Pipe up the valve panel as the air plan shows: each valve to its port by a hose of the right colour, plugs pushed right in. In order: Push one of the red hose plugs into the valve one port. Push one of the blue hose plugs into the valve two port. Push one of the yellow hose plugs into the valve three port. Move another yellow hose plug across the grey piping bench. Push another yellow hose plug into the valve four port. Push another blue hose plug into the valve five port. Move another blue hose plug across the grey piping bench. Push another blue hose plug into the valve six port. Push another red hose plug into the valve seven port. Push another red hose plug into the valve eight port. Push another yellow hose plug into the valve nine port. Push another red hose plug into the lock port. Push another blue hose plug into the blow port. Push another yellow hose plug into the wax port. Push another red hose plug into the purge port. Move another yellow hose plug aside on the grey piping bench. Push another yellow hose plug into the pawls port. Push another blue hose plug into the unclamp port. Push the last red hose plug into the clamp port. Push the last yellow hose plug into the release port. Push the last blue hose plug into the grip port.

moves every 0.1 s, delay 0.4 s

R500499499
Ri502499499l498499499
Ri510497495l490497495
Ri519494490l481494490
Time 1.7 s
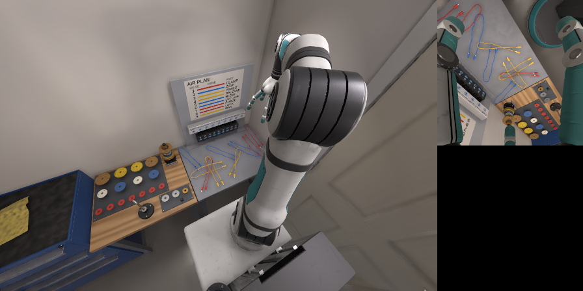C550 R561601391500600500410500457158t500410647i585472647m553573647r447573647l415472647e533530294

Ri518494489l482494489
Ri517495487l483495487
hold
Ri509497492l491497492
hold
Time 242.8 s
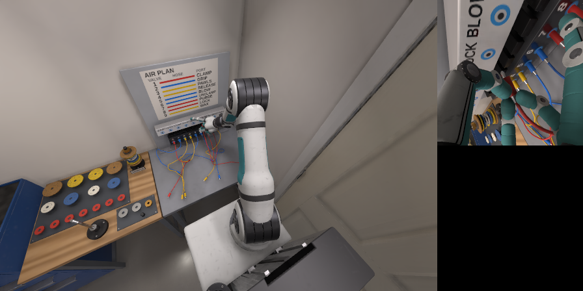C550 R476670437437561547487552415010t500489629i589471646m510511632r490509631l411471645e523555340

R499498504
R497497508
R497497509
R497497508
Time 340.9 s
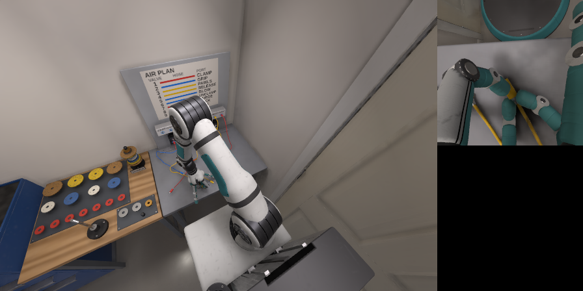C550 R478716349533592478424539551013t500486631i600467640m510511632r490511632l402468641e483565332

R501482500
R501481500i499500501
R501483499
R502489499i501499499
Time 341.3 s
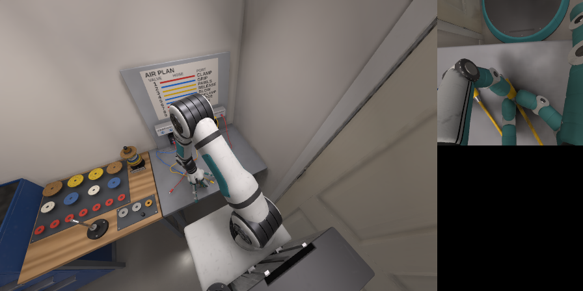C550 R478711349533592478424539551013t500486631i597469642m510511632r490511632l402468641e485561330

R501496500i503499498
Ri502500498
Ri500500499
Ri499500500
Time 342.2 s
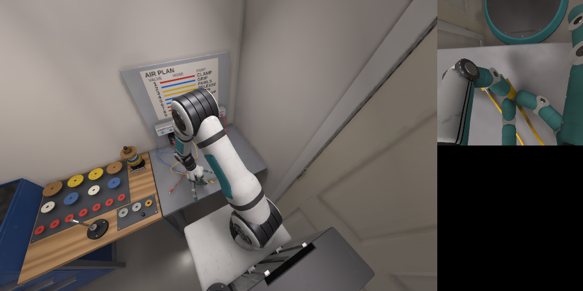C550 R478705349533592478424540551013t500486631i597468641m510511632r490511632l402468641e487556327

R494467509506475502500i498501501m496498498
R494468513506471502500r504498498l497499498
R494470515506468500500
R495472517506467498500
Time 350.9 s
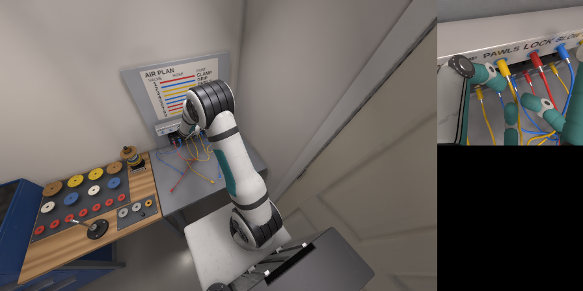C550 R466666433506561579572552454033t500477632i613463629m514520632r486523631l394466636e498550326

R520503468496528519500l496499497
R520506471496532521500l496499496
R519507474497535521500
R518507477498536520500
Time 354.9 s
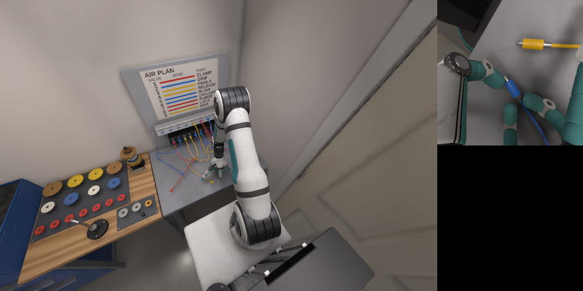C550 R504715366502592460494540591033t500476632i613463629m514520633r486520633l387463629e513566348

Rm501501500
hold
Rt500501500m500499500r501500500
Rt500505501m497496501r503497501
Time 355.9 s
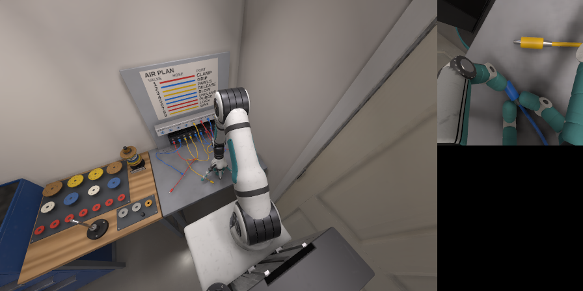C550 R504716366502592460494540592018t500483633i613463629m510514633r489513633l387463629e513566349

Ri494502505l506502505
Ri494502505l506502505
Ri494502504l506502504
Ri494502504l506502504
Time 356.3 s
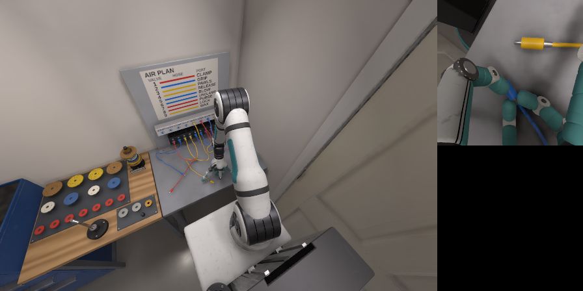C550 R504716366502592460494540591015t500485630i608465633m510512632r489513632l392465633e513567349

R500500499i494502504l506502504
Ri494502504l506502504
R501500499i494502503l506502503
hold
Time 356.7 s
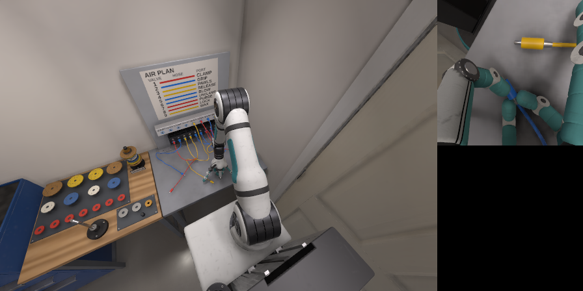C550 R504716366502592460494540591014t500486630i600467639m510512632r489512632l399467639e513567349

hold
R501496499
R501493499
R501490500
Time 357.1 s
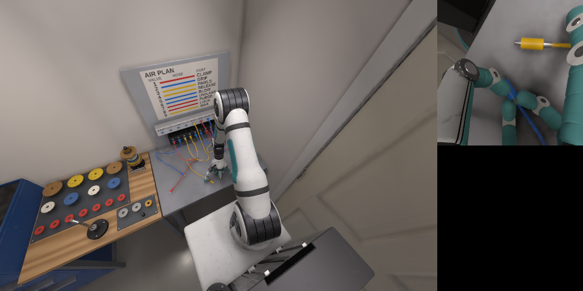C550 R504717366502592460494540591014t500486630i594469643m510512632r489512632l406470642e513567349

R500488500
R500486499
R501483499
R501481500
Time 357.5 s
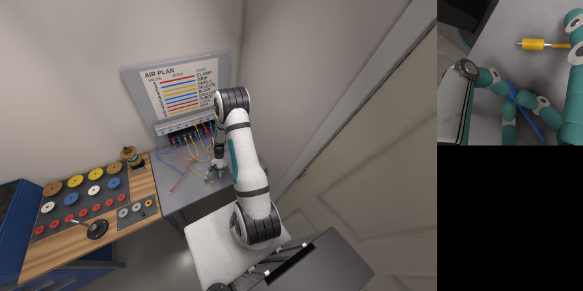C550 R504714366502592460494540591014t500486630i593470643m510512632r489512632l407470643e513565347

R501482500
R501490499
hold
hold
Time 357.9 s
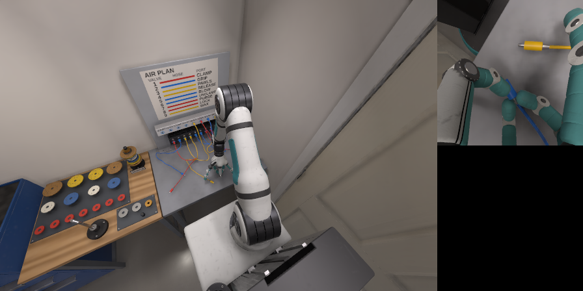C550 R504707366502592460494540591014t500486630i593470643m510512632r489512632l407470643e514560344

R500499500
hold
hold
R499495502502502500500t500501499i499500501m497498498r503498498l501500501
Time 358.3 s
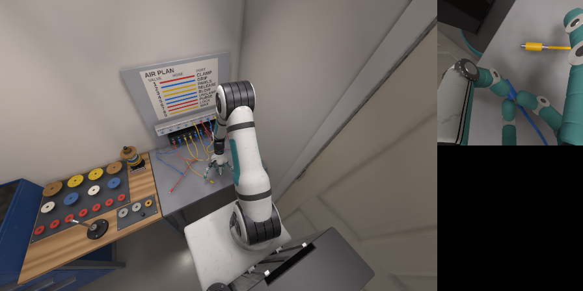C550 R504705366502592460494540591014t500486630i593470643m510512632r489512632l407470643e514558342

R495489506505505501500t500502499i498501501l502501501
R491482510508511503500i497501502l503501502
R489477513511517504500
R487475516513522505500
R486475516514526506500l502500501
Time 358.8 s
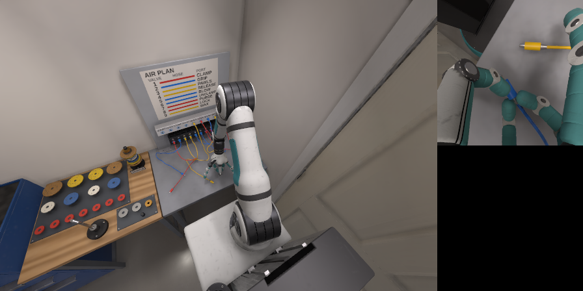C550 R504704366502592461495539592014t500487630i593470643m510512632r489512632l407470643e514558341

R486476516514528507500i499500500
R487477516513529507500
R487478516512530506500
R486479515512530507500
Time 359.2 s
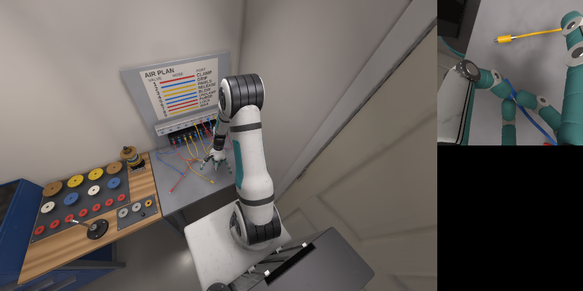C550 R497693374487597481521522595012t500488629i590471645m510511631r490511631l410471645e518546330

R485481515511530507500
R485482516510530507500
R484482517510529507500t500501500m496498498r504498498
R484483516510528506500
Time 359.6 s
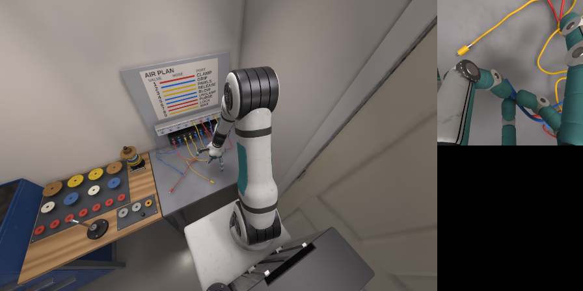C550 R492685382477597505556509582012t500488629i589471645m510511631r490511631l411471645e519540321

R485486515509526507500
R486488515508523508500
R485489516507522509500
R483489517508523511500
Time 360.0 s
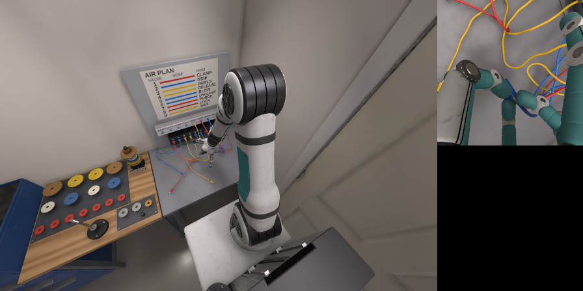C550 R484676391477591535589505544011t500489629i589471645m510511632r490511632l411471645e516536312

R481491519509524512500
R479493522510525513500
R477495524510526513500
R476497526509525512500
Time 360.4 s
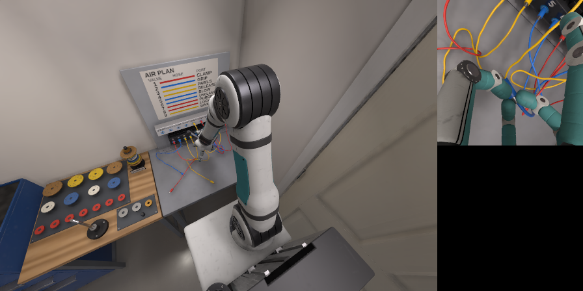C550 R477671399483583553599514510011t500489629i589471645m510511632r490511632l411471645e512537312

R476500526508523511500
R477502526508520510500
R480503525507516509500
R485502522506511506500
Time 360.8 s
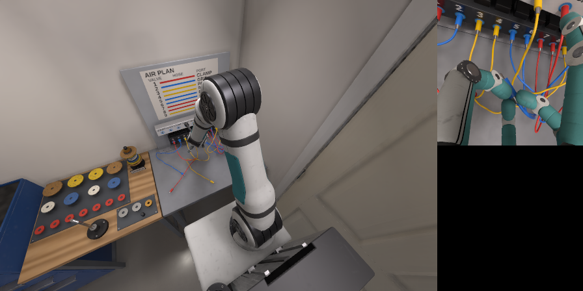C550 R468669410493572569591533475011t500489629i589471645m510511632r490511632l411471645e503542317

R490500517504506504500
R494498512502503502500
R497498507
R500499503
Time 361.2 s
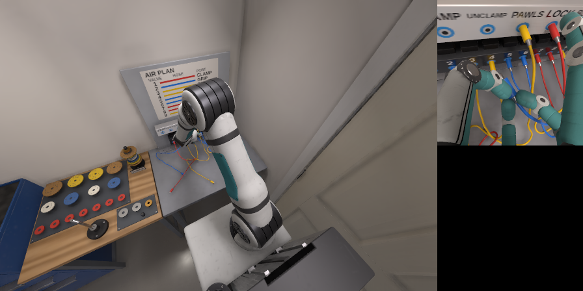C550 R459670423504563577575549456011t500489629i589471645m510511632r490511632l411471645e494551324

hold
hold
R501499499
R500499501500499500500
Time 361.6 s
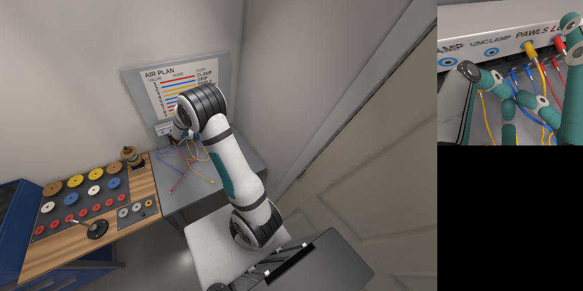C550 R456670427506562579572552454011t500489629i589471645m510511632r490511632l411471645e492553326

R499498505499498501500
R498498509498497501500
R498498510498497501500
R497498509
R497498507499499501500
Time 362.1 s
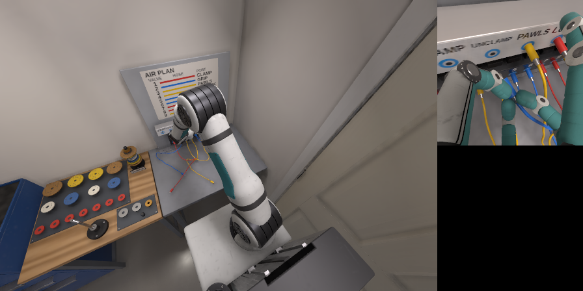C550 R455670428505562578572552454011t500489629i589471645m510511632r490511632l411471645e492553327

R498499506
R499499506500500500500
R498498504
R497497501
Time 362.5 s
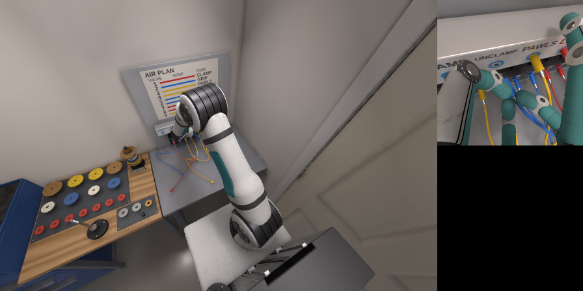C550 R454669432502564577573552455011t500489629i589471645m510511632r490511632l411471645e493554328

R496496499
R495495498
R495495499m496497497
Rm496496497r504498497
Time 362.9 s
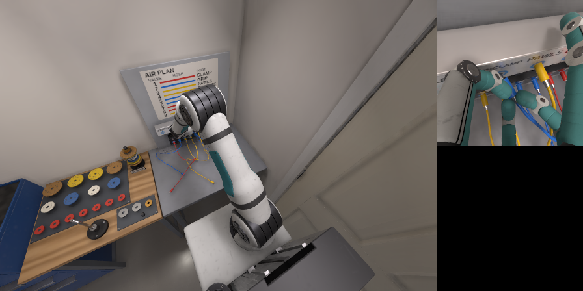C550 R452669435502564577573551455011t500489629i589471645m510511632r490511632l411471645e492555329

Rr504498498
hold
hold
hold
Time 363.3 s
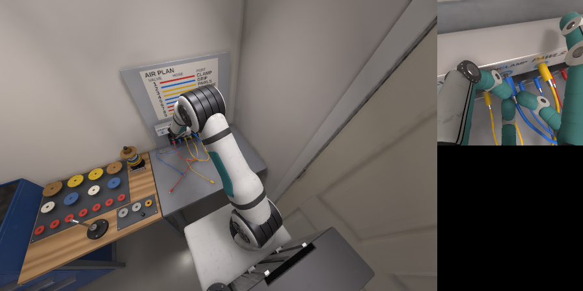C550 R450668434502564577573551455012t500489629i589471645m510513632r490510632l411471645e491555329

hold
hold
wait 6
Rt500502500m495494496r505497497l499500500
R499498502t500503499m494493495r506496496
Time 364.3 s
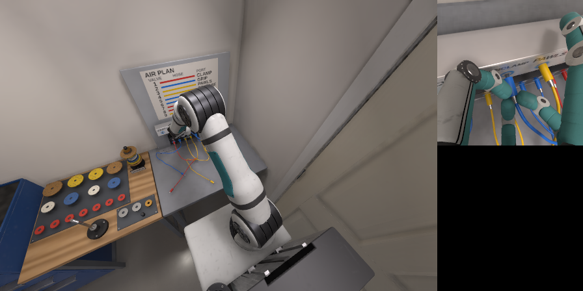C550 R450668434502564577573551455012t500489629i589471645m510513632r490510632l411471645e491555329

R498498503t500503498
R498498505t500503498m493492494r507496495
R497497507t500502499r507496496
R497497508
R497498508
R497498509
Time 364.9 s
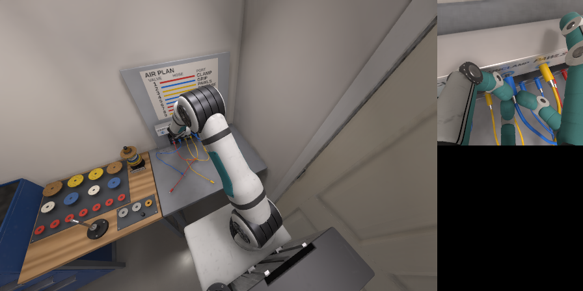C550 R450668434502564577573551455009t500492628i589471645m510512632r489509631l410470645e491555329

hold
hold
hold
hold
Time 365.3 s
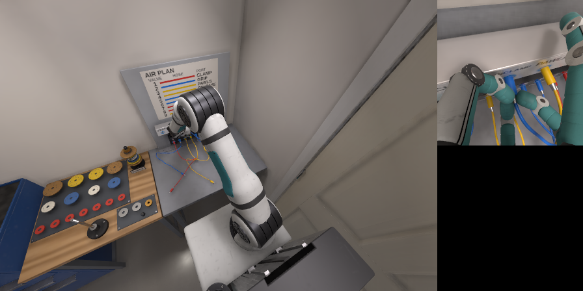C550 R449668436502564577573551455007t500495626i589471645m509512633r489508630l410470645e490556331

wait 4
R497498509
hold
hold
R499498504t500498503m495492495r507497498
R501498500t500496503m495493496r506498498
R502498498t500496503m495494496r506498499
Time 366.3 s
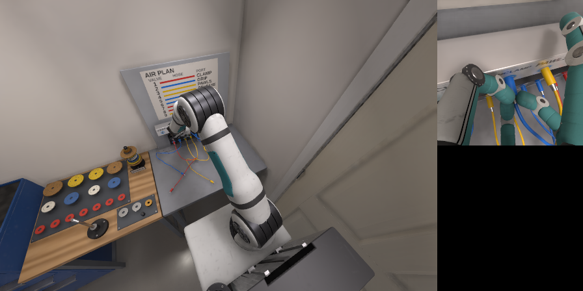C550 R449668436502564577573551455007t500495626i589471645m509513633r489509631l410470645e490556331

R503498496r505499499
R504498494t500498502m495496497
R505498493i501500500l499500499
R504498493i502500499
R504499494t500500501i503499499m496498498l498499498
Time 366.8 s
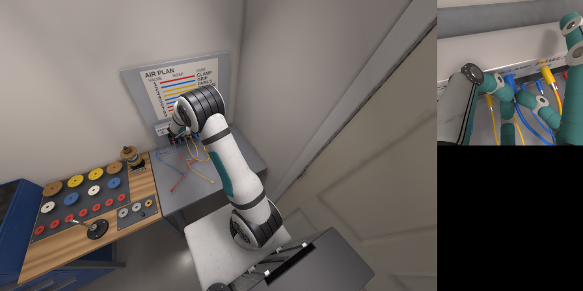C550 R450668434502564577573552455007t500492628i589471645m510511633r490507631l410470645e491555329

R503499496i503499498r504500499l497499498
Ri503499498l496499498
Ri503499498
Rt500499502i520494486m497500500r502501501l480494486
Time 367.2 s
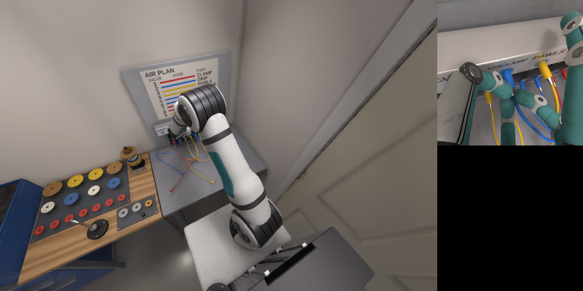C550 R451668432502564577573552455006t500491630i590471644m509509633r492507632l409470644e492554327

Rt500503502m495497500r504498501
hold
Rt500505500m496498499r506496501
Rt500505500m497500498r507495500
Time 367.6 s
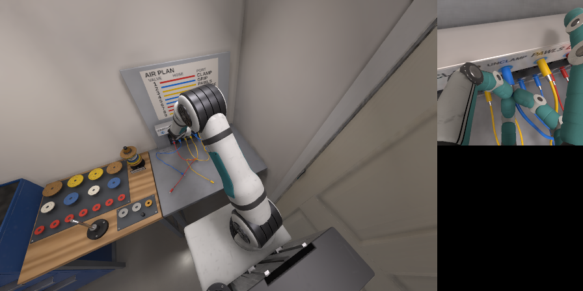C550 R451668432502564577573552455005t500491631i595469642m508508633r492507632l405469642e492554327

R502499498t500496500m498502497r501504498
R502498497t500491499m499505496r498508496
R503497494t500489499m501509496r495513497
R504495490t500489500m505512497r493512498
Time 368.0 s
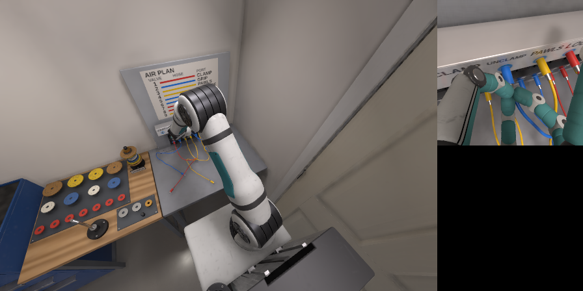C550 R451668432502564577573552455001t500494633i612464630m508507635r493505635l388464630e492554327

R505494486t500489500m507509500r493508500
R506494483m505505502
R506495478499497499500
R505497470497493498500
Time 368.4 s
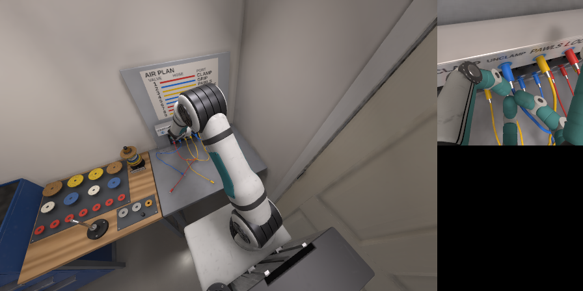C550 R452667429502564577573552455016t500485633i612464629m508513631r491514632l387464629e493552325

R502503463494487496500
R498512460491481495500
R494518461489477494500
R493521464488474493500
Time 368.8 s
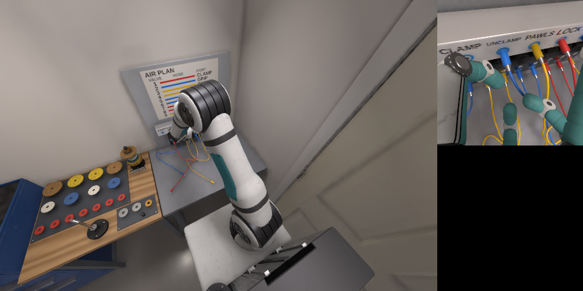C550 R453666421500565576575550457033t500476633i612464629m514520632r485520632l387464629e496546320

R493521465487472493500
R493520466486471494500
R493519468487472495500
R494517471489473496500
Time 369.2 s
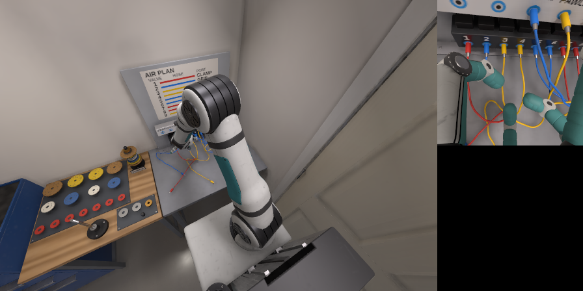C550 R450672403484575564589539477033t500475633i612464629m514520632r485520632l387464629e499543316

R494516472489473498500
R493516470489472499500
R493517467488470498500
R493517466488469498500
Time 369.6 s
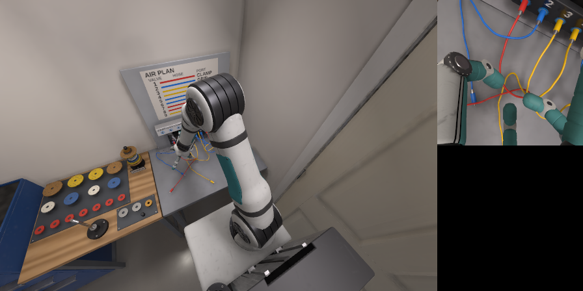C550 R446681388470588538595528510033t500475633i612464629m514520632r485520632l387464629e500543317

R493518465488469497500
R492519464488470497500
R491519465489472496500
R492519467490476496500
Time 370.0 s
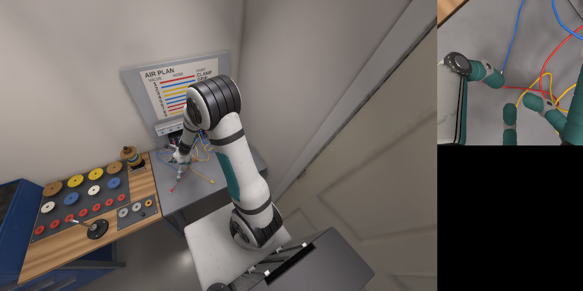C550 R442689373463593507584530546033t500475633i612464629m514520632r485520632l387464629e497547322

R494519472492481497500
R497516483495489498500
R499512492498496499500
R501506497
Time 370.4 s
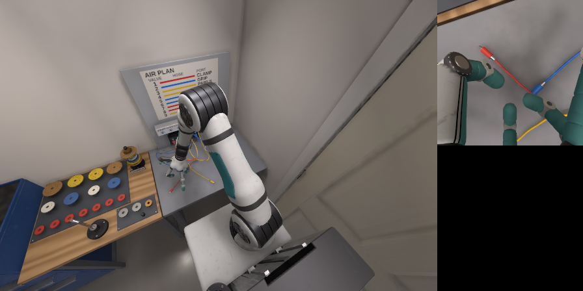C550 R438698357472593476559536572033t500475633i612464629m514520632r485520632l387464629e489555327

hold
R501499500500500500500
hold
hold
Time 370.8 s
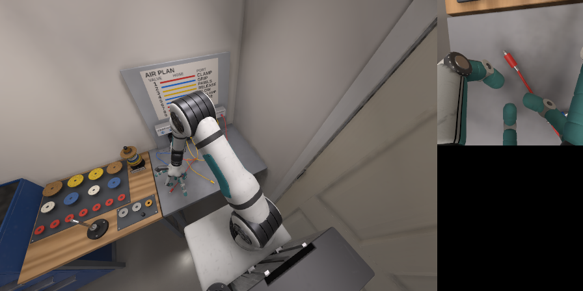C550 R436704350479592467549540578033t500475633i612464629m514520632r485520632l387464629e485560329

R498504497500499500500
R494508493
R490512490500498500500
R488515488500498501500
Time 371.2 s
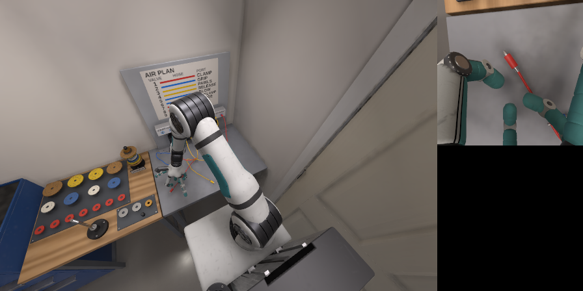C550 R436704350479592467549539578033t500475633i612464629m514520632r485520632l387464629e485560330

R490515489
R493512493500499501500
R497510496
R500508498500500500500
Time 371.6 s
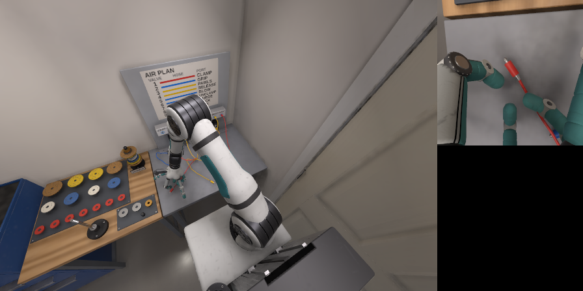C550 R432709347480592466547540579033t500475633i612464629m514520632r485520632l387464629e480565330

R501506499
R501503500
Rr501500500
R501501499
